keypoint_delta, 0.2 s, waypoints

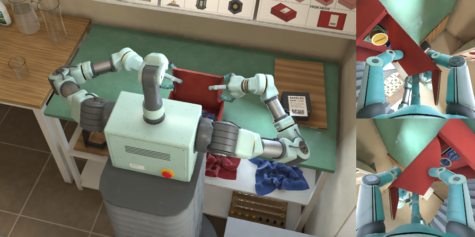R 152 1361 1226, -66 60 46, -36 30 -89, 67, tips 0 -42 147, 35 20 147, -37 21 147. L -29 1360 1280, 82 58 6, 14 -30 94, 55, tips 0 36 147, 32 -21 146, -28 -16 146. Base. Camera 1553, -1 79 62, 100 1 0

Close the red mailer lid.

R505520477477459503491482518t500500500i499500500m499500500 L483520483521461491517480509t500498500i500501500m499500500 B500500500
